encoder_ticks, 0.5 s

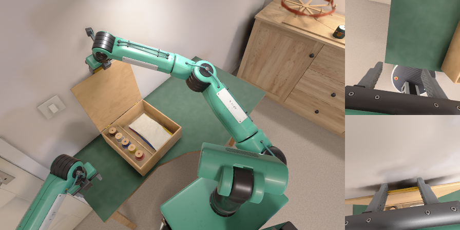R joints 114 -1 -85 48 83 -79 37, 785 79 430, 58 15 -80, 25 -97 0, 60. L joints 99 75 -81 130 -78 102 -110, 414 344 203, 1 1 -100, 24 -97 0, 80. Torso joints 532. Base. Camera 29 182 1019, 48 -31 -82, -57 -82 -2
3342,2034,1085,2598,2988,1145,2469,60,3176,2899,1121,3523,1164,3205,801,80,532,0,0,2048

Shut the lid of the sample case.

3346,2062,1088,2658,2984,1137,2502,50,3176,2899,1121,3524,1164,3206,802,80,532,0,0,2048
